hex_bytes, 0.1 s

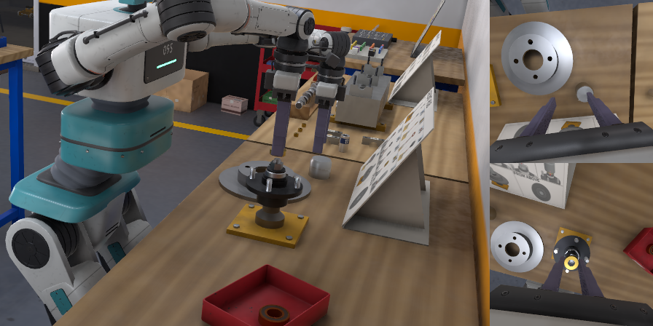R 117 437 1305, -1 100 0, -14 -1 -99, 34. L 250 520 1617, 0 100 0, 22 0 97, 78. Base. Camera 625, 4 35 94, 99 -10 0

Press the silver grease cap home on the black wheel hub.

800800800800800800D8D7D489D8797F880577B64A800800800
